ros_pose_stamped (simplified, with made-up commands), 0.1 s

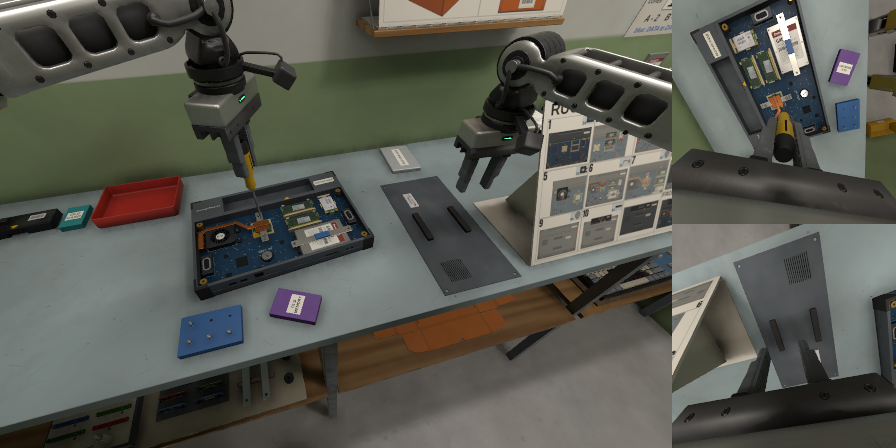R 533 -276 977, 0 0 -100, -17 98 0, 40. L 505 134 1046, 0 -2 -100, -97 23 -1, 21. Base. Camera 120 -2 1306, 69 -2 -72, -3 -100 0
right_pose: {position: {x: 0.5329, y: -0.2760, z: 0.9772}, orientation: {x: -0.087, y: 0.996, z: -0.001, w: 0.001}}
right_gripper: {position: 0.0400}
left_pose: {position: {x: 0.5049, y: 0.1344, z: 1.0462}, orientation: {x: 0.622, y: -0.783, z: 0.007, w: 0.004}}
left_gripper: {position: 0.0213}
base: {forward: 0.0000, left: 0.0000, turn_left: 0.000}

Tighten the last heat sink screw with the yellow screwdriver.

right_pose: {position: {x: 0.5328, y: -0.2760, z: 0.9774}, orientation: {x: -0.087, y: 0.996, z: -0.001, w: 0.001}}
left_pose: {position: {x: 0.5125, y: 0.1374, z: 1.0475}, orientation: {x: 0.788, y: -0.615, z: 0.008, w: 0.002}}
left_gripper: {position: 0.0000}
base: {forward: -0.0001, left: 0.0000, turn_left: 0.000}
